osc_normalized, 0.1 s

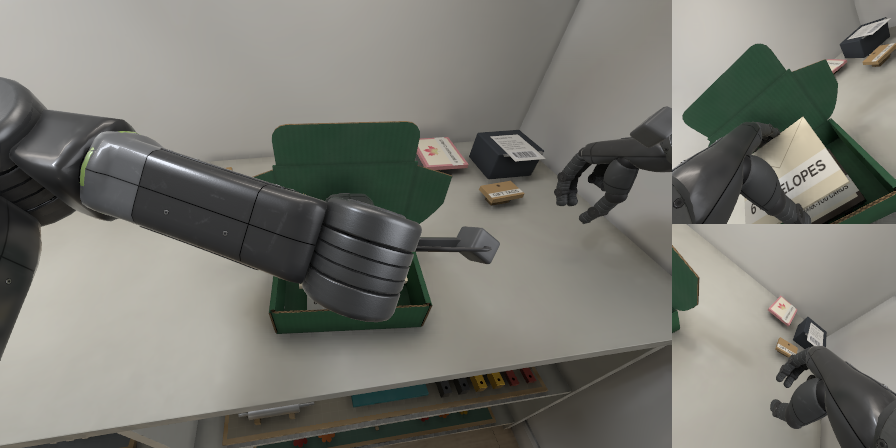R 498 -375 972, -5 0 -100, 99 10 -5, 25, tips 15 27 124, 24 67 125, 6 66 126, -10 40 66, -21 39 60. L 435 -28 944, 22 1 -97, -97 -4 -22, 96, tips 15 17 121, 21 -108 122, 4 -105 125, -13 -105 122, -28 -102 103. Base. Head 0 36. Camera 158 -3 1274, 71 0 -71, 0 -100 0

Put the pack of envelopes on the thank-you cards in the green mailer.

[0.000, 0.000, 0.000, 0.000, 0.000, 0.000, 0.48, 0.000, 0.000, 0.000, 0.000, 0.000, 0.000, 0.000, 0.000, 0.000, 0.000, 0.000, 0.000, 0.000, 0.000, 0.000, 0.017, 0.002, -0.031, 0.000, -0.007, 0.000, -0.94, 0.000, 0.000, 0.000, 0.000, 0.000, 0.000, 0.000, 0.000, 0.000, 0.000, 0.000, 0.000, 0.000, 0.000, 0.000, 0.000, 0.000, 0.000, 0.000, 0.000]
